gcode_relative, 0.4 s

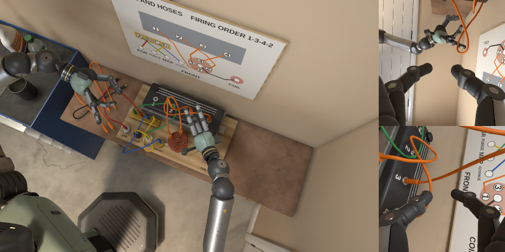R 709 -28 276, 37 86 -34, 13 32 94, 27, tips 0 -23 145, 23 103 129, 0 21 147, -23 103 129. L 545 196 446, 34 -84 -42, 93 38 -1, 27, tips 0 23 145, 23 -100 132, 0 -22 146, -23 -102 130. Base. Camera 459 -249 1309, 21 21 -96, 70 -72 0

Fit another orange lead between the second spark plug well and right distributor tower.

T1 G91 G1 X-9.6 Y-28.8 Z5.2 A0.0 B0.0 C0.0 S26.3
T2 G91 G1 X0.0 Y0.0 Z0.0 A0.0 B0.0 C0.0 S26.6
